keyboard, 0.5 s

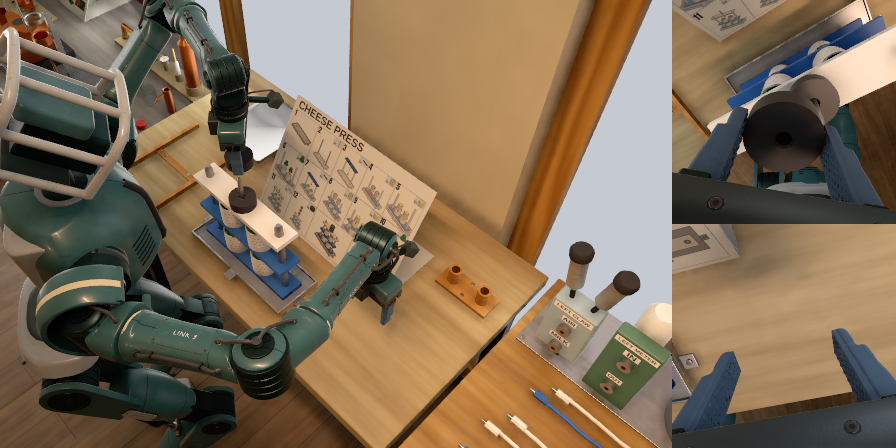R 68 1085 651, -1 100 -1, 70 0 -72, 75. L -196 903 886, -1 100 1, 4 1 -100, 58. Base. Camera 1213, 0 78 62, 100 0 0

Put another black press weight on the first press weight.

L> r1 s29 x10
